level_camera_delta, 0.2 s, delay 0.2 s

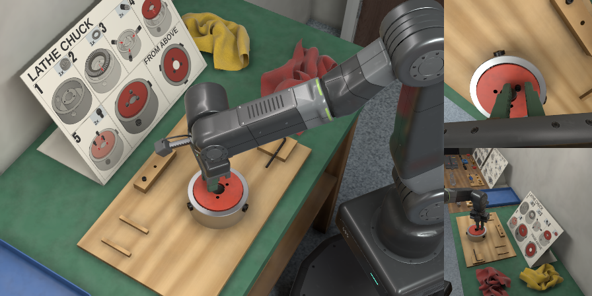R -32 1065 714, -1 100 0, -37 0 93, 20. Camera 1147, -1 80 60, 100 1 0

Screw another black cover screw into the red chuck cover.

R499497500500497499499
